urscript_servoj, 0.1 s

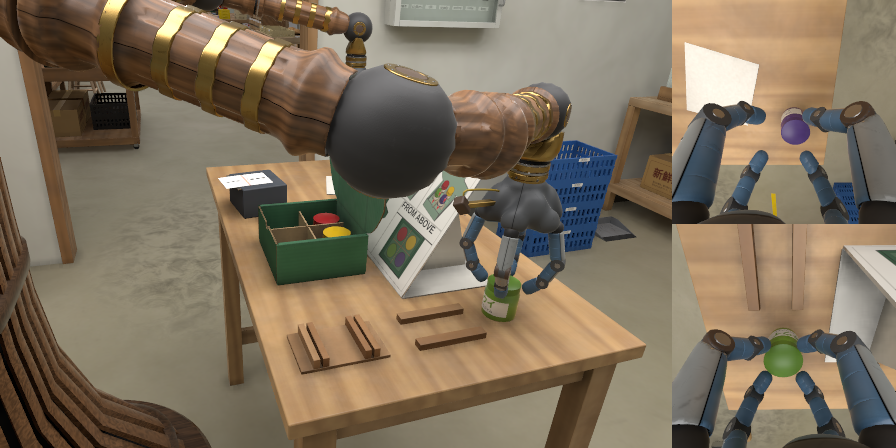R joints 42 75 -92 80 76 -85 -6, 782 -273 72, 0 0 -100, 72 70 0, 56, tips 0 -38 179, 38 0 179, 0 38 179, -38 0 179. L joints 52 89 -103 65 95 -78 -34, 795 517 126, 0 -2 -100, -69 72 -1, 75, tips 0 47 179, 47 0 179, 0 -47 179, -47 0 179. Torso joints 336. Base. Camera 255 -880 505, 31 85 -42, 95 -32 4
servoj([0.7363, 1.3163, -1.6030, 1.3983, 1.3224, -1.4870, -0.0962]) # right
rq_move(182) # right
set_thumb([0.000, -0.038, 0.179]) # right
set_index([0.038, 0.000, 0.179]) # right
set_middle([0.000, 0.038, 0.179]) # right
set_ring([-0.038, 0.000, 0.179]) # right
servoj([0.9146, 1.5512, -1.7914, 1.1431, 1.6638, -1.3534, -0.5858]) # left
rq_move(158) # left
set_thumb([0.000, 0.047, 0.179]) # left
set_index([0.047, 0.000, 0.179]) # left
set_middle([0.000, -0.047, 0.179]) # left
set_ring([-0.047, 0.000, 0.179]) # left
set_torso([0.336])
set_base([0.000, 0.000, 0.0000])

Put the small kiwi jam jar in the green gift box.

servoj([0.7371, 1.3158, -1.6032, 1.3996, 1.3225, -1.4867, -0.0958]) # right
set_thumb([0.000, -0.037, 0.179]) # right
set_index([0.038, -0.001, 0.179]) # right
set_ring([-0.038, -0.001, 0.179]) # right
servoj([0.8664, 1.5363, -1.7810, 1.0195, 1.6577, -1.3628, -0.6555]) # left
set_ring([-0.048, 0.000, 0.179]) # left
set_base([0.000, 0.000, 0.0002])
